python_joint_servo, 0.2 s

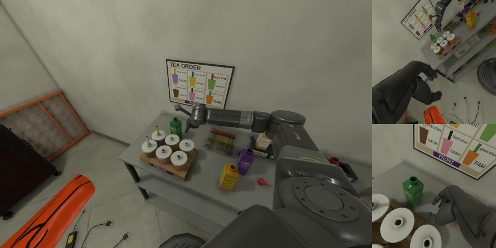R joints 68 61 -78 105 42 -71 105, 530 -320 164, 20 27 -94, 68 -73 -6, 12, tips 15 28 125, 15 66 125, 6 44 74, -10 40 66, -21 39 59. L joints 56 77 -24 114 112 -88 -21, 350 313 379, 0 0 -100, -50 87 0, 37, tips 15 -20 124, 24 -73 125, 7 -73 125, -10 -40 66, -22 -39 60. Torso joints 361. Base. Head -30 40. Camera 67 -42 663, 66 -38 -65, -50 -87 0
right.servo_j([1.185, 1.060, -1.363, 1.829, 0.729, -1.237, 1.830])
right.gripper.move(0.012)
right.move_thumb(0.015, 0.028, 0.125)
right.move_index(0.015, 0.066, 0.125)
right.move_middle(0.006, 0.044, 0.074)
right.move_ring(-0.010, 0.040, 0.066)
right.move_little(-0.021, 0.039, 0.059)
left.servo_j([0.970, 1.347, -0.418, 1.995, 1.949, -1.527, -0.370])
left.gripper.move(0.037)
left.move_thumb(0.015, -0.020, 0.124)
left.move_index(0.024, -0.073, 0.125)
left.move_middle(0.007, -0.073, 0.125)
left.move_ring(-0.010, -0.040, 0.066)
left.move_little(-0.022, -0.039, 0.060)
torso.move(0.361)
base.move(0.000, 0.000, 0.000)
head.move(-0.524, 0.698)

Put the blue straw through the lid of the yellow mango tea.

right.servo_j([1.235, 1.042, -1.438, 1.785, 0.755, -1.359, 1.758])
right.move_ring(-0.010, 0.041, 0.065)
left.move_thumb(0.015, -0.021, 0.124)
left.move_ring(-0.010, -0.040, 0.065)
left.move_little(-0.021, -0.039, 0.060)
